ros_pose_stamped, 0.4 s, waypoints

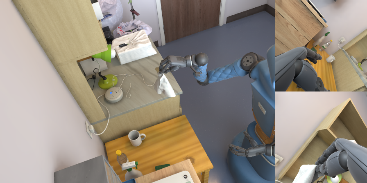R 627 -365 1031, 78 -21 -59, 57 -15 81, 0, tips 16 40 124, 24 52 125, 6 52 125, -13 48 121. L 355 20 705, 32 -94 -13, -94 -33 12, 96, tips 17 13 122, 29 -106 124, 6 -107 125, -18 -107 121. Camera 857 520 1914, -5 -67 -74, -94 28 -19
right_pose: {position: {x: 0.6270, y: -0.3651, z: 1.0308}, orientation: {x: 0.706, y: 0.543, z: 0.275, w: 0.361}}
right_gripper: {position: 0.0000}
right_thumb: {thumb_x: 0.0159, thumb_y: 0.0401, thumb_z: 0.1244}
right_index: {index_x: 0.0239, index_y: 0.0522, index_z: 0.1254}
right_middle: {middle_x: 0.0056, middle_y: 0.0518, middle_z: 0.1246}
right_ring: {ring_x: -0.0127, ring_y: 0.0479, ring_z: 0.1205}
left_pose: {position: {x: 0.3547, y: 0.0203, z: 0.7049}, orientation: {x: 0.636, y: -0.401, z: 0.511, w: 0.417}}
left_gripper: {position: 0.0960}
left_thumb: {thumb_x: 0.0168, thumb_y: 0.0126, thumb_z: 0.1220}
left_index: {index_x: 0.0291, index_y: -0.1059, index_z: 0.1235}
left_middle: {middle_x: 0.0056, middle_y: -0.1069, middle_z: 0.1246}
left_ring: {ring_x: -0.0180, ring_y: -0.1070, ring_z: 0.1210}

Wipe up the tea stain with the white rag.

right_pose: {position: {x: 0.6277, y: -0.4629, z: 1.0359}, orientation: {x: 0.741, y: 0.500, z: 0.249, w: 0.372}}
right_thumb: {thumb_x: 0.0195, thumb_y: 0.0648, thumb_z: 0.1145}
right_index: {index_x: 0.0230, index_y: 0.0367, index_z: 0.1195}
right_middle: {middle_x: 0.0056, middle_y: 0.0458, middle_z: 0.1214}
right_ring: {ring_x: -0.0122, ring_y: 0.0479, ring_z: 0.1205}
left_pose: {position: {x: 0.3554, y: 0.0199, z: 0.7049}, orientation: {x: 0.635, y: -0.401, z: 0.513, w: 0.417}}
